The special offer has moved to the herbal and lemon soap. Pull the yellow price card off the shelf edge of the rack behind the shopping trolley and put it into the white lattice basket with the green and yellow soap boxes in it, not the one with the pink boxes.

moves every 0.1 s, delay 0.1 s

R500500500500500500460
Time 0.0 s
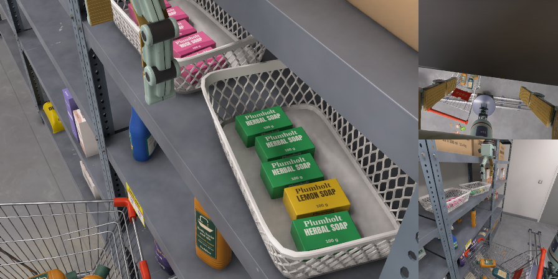C544 R472594388500600500549500413176e371501326

R491502496501498498460
R477505489503496494460
R465509485505494491460
R460518486506493489460
R465531493505493489460
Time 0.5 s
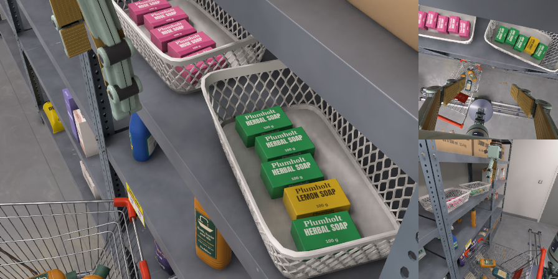C544 R461598383509599506555499417128e358493319

R470538498504493489460
R477544504504493490460
R482546508504493490460
R487547511504493490460
R490548514504493491460
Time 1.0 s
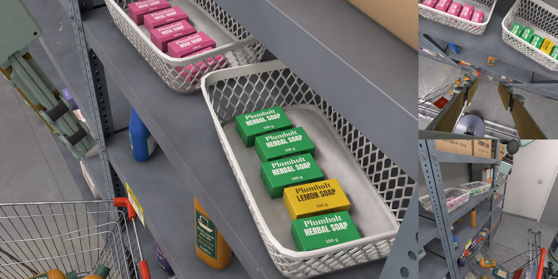C544 R447622384529594516565493425056e339485311

R494549515505494491473
R496548516506494491500
R497544516506494493500
R499540515505494494500
R501538513505495495500
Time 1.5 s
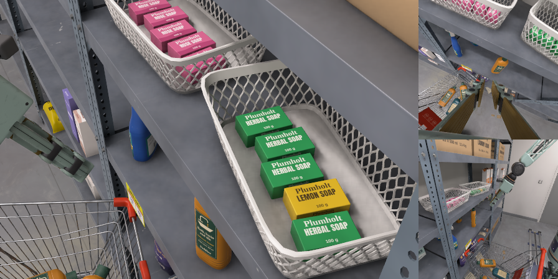C544 R444645392540587527572489431022e345488318

R500541516506494495500
R501547520508492495500
R501551522509490496500
R502550520510489497500
R503546519511488497500
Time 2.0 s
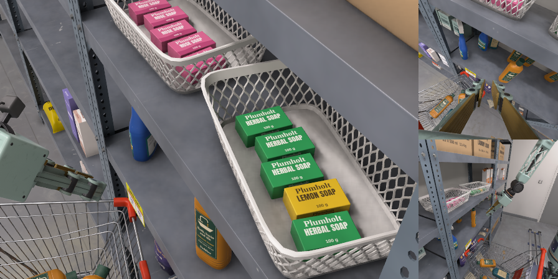C544 R444672402543578545581489442022e363498330

R503543519511488498500
R504540517511488499500
R505539516512487499500
R505537515513487499500
R506535514513487498500
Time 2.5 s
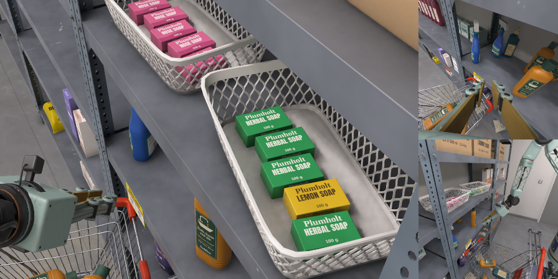C544 R445693411533565568591496459022e392520340

R506534514513487498500
R505533513514487498500
R506531513515487498500
R505529512515487498500
R504524508513490499500
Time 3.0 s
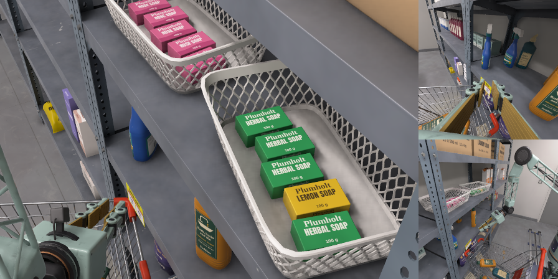C544 R447710419517546587598500481022e421551341

R504514504507495499500
R503505500
hold
R502503500500500500500
hold
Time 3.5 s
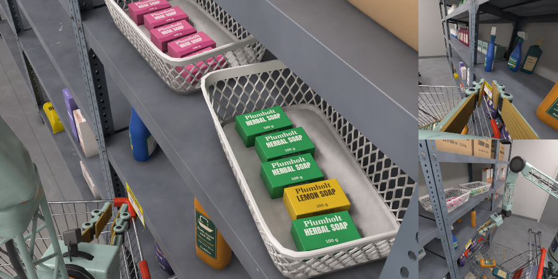C544 R448715421511538592599500488022e431565340

R500500500
R501505500501499500500
R503518502505496500500
R506532505508494500500
R506539505510493500500
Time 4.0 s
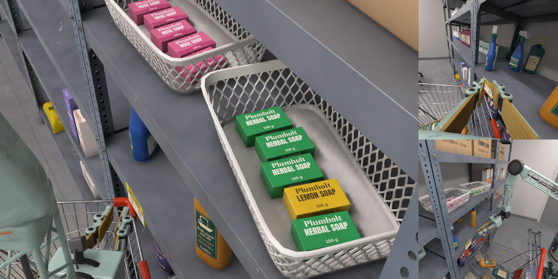C544 R449720422507534594600500493022e434571340

R505539505511492500500
R506541505511492500500
R506542505511493500500
R506539505511494500500
R506536507510494500500
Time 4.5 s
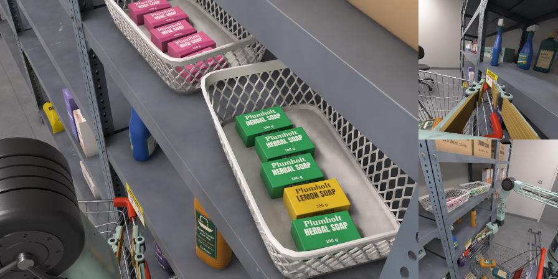C544 R451740425493517598600501507022e448608338

R508529511506497500500
R512520516
R511510520
R509503521
R505500519
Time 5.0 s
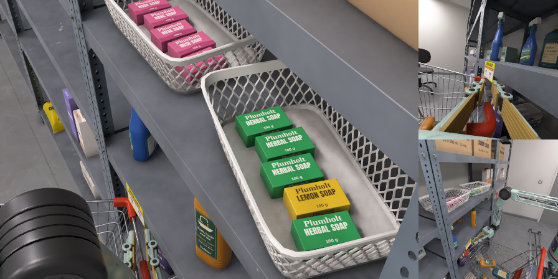C544 R457754433485506599599500515022e450632341

R500500517
R497500514
R497500510500501500500
R498500505
R499500502
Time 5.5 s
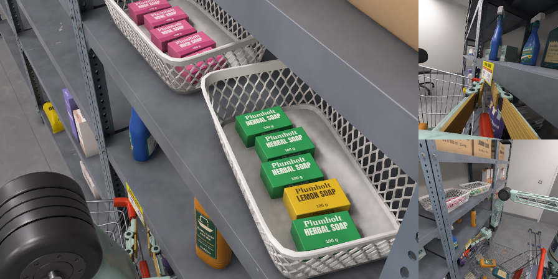C544 R457754441487507599599500513022e447632348

hold
hold
R500500500500500500477
hold
hold
hold
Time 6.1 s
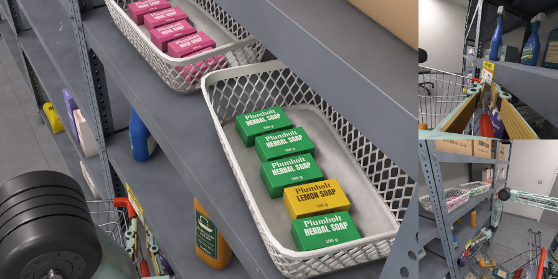C544 R456754441487507599599500513011e447632348

hold
hold
hold
hold
hold
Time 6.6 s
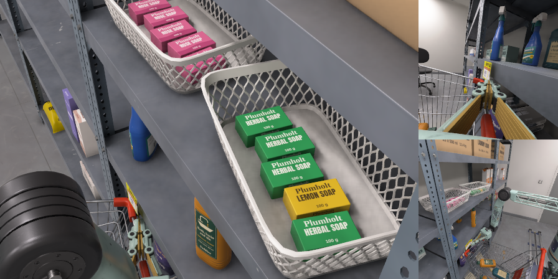C544 R456754441486507599599500515000e447632348

hold
R499499496
R493498491
R485495483498503501500
R481492479495504503500
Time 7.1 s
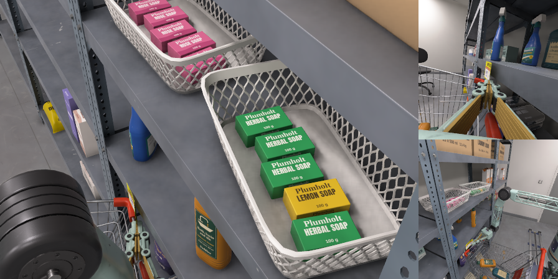C544 R453753438488508599599500512000e447631347

R481485477491505506500
R483479476488506508500
R487474476487507509500
R492472476487508510500
R496470477488509511500
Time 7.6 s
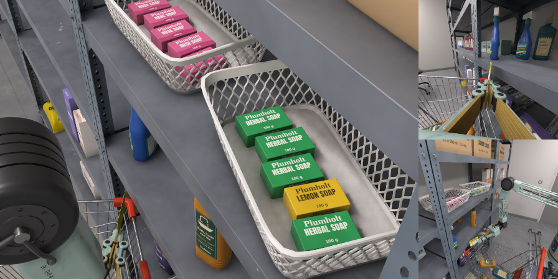C544 R445743424502526597599513494000e445607344

R499468478489510511500
R502467479491511511500
R505467480491512511500
R507467480492513510500
R507466480493514510500
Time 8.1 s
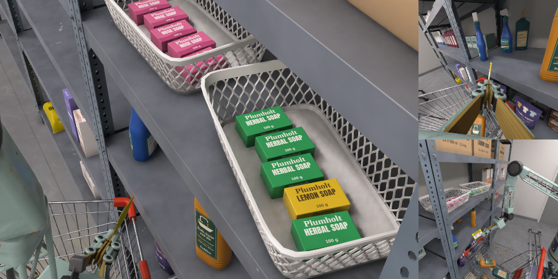C544 R445725412516544588590530469000e435573339

R507467481494515510500
R507466481494515510500
R508466481495516510500
R508466481496516509500
R508466481497517508500
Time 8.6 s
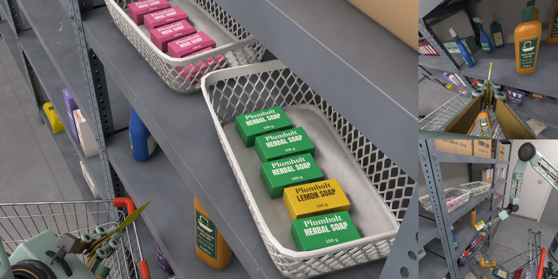C544 R449707401530557577571541442000e419544334

R508466481498517508500
R508465480499518508500
R507465480499518508500
R507464480500518507500
R508463480501518506500
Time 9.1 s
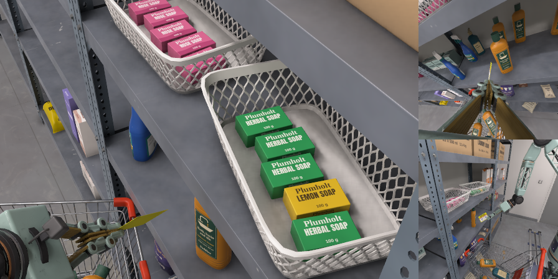C544 R453690391542563565545548425000e399521328

R509463479501518506500
R509463479502519505500
R509462478503519505500
R509460478503519504500
R509459477503518504500
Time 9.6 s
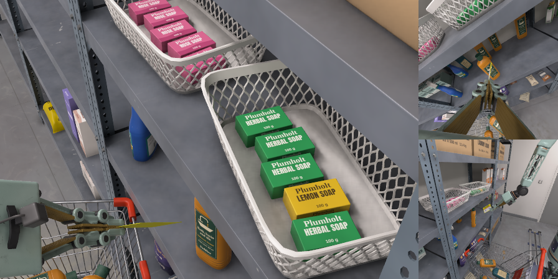C544 R457668378555566551509556417000e377502319

R509457477504518504500
R511455476505519503500
R511454474505519503500
R510453473506518503500
R510453473506517503500
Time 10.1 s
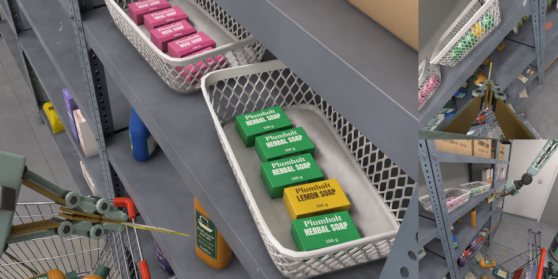C544 R462645364564567537477563426000e354489308

R511452474506516503500
R512452474507515503500
R516451477508514502500
R520453481508513501500
R523460488507510501500
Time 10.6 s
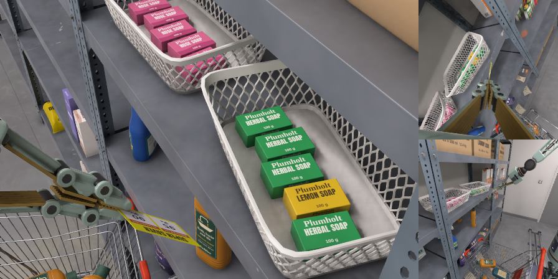C544 R469619351569567527454569445000e333481296

R523467493506507501500
R525471497507507501500
R529469502509507502500
R535468508510506503500
R534474511510505503500
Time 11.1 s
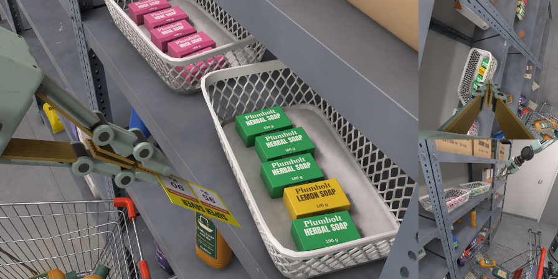C544 R483600350568568527443573462000e330480293

R528479513509504501500
R514487510505502499500
R504496505
hold
hold
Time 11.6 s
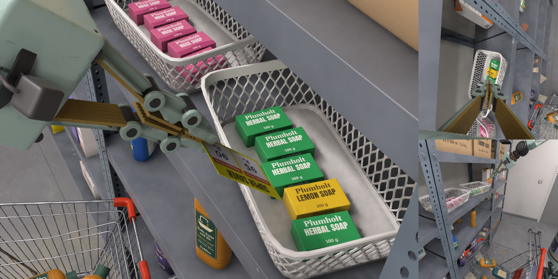C544 R493593353568567530439574472000e336482295

R511508507
R523516513
R534523518500500499500
R535523520501500498500
R535523521
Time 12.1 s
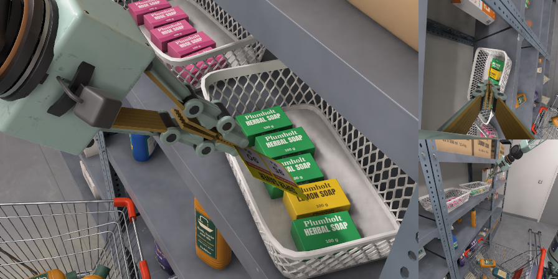C544 R503601359567567530439574472000e347485299

R537525522501500498500
R535523522
R533521521
R530519520
R527517517
